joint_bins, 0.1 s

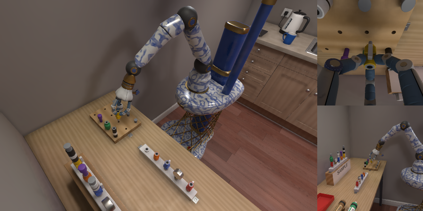R joints 6 28 -2 106 25 22 -99, 616 -47 917, 45 7 -89, 29 93 22, 17, tips 0 -16 146, 13 9 146, -15 8 146. Torso joints 502. Base. Camera 834 536 1587, -45 -54 -71, -81 59 7

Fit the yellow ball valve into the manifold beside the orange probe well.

113 125 122 129 121 130 143 4 128 128 128 128 128 128 128 128 128 128 128 128 128
